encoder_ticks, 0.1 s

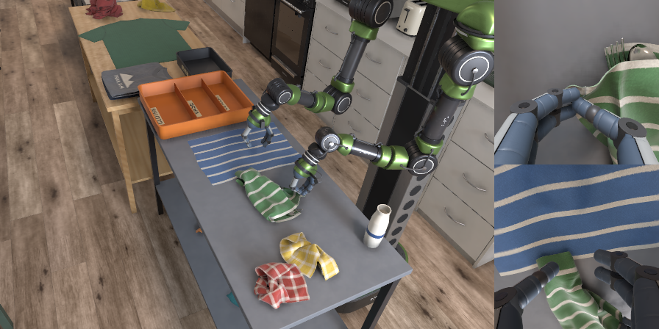R joints -9 6 113 -11 -80 -165, 540 -166 118, 0 0 -100, -99 13 0, 42, tips 0 -30 145, 12 29 147, -12 29 146. L joints -26 -4 111 -18 -71 -153, 468 71 41, 0 0 -100, 100 1 0, 0, tips 0 3 140, 12 -5 143, -12 -7 144. Torso joints 677. Base. Camera 1150 924 1083, -35 -67 -65, -90 42 5
1942,2115,3333,1925,1134,169,42,0,-30,145,12,29,147,-12,29,146,1757,2002,3309,1846,1245,302,0,0,3,140,12,-5,143,-12,-7,144,677,0,0,2048

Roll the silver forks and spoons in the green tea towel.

1942,2115,3333,1925,1134,169,42,0,-30,145,12,29,147,-12,29,146,1764,2011,3329,1854,1219,286,0,0,-14,130,12,11,135,-12,11,135,677,0,0,2048
